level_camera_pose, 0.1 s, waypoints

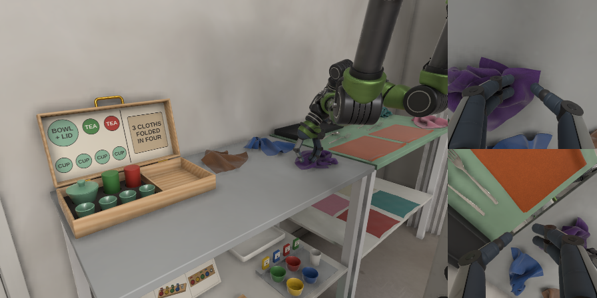R 479 299 1272, 0 100 0, 6 0 -100, 32, tips 0 -25 145, 12 24 147, -12 24 147. L 325 403 1052, 1 100 0, -97 1 -25, 26, tips 0 22 145, 12 -21 147, -12 -21 146. Base. Camera 1290, 0 32 95, 100 1 0
R620575568500600500506500400032t500500500i500500500m500500500 L581601513501600500403501475026t500500500i500500500m500500500 B500500500

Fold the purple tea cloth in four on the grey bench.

R620575568500600500506500400033t500499500 L581602513500600500403500476026t500499500i500499500m500501500
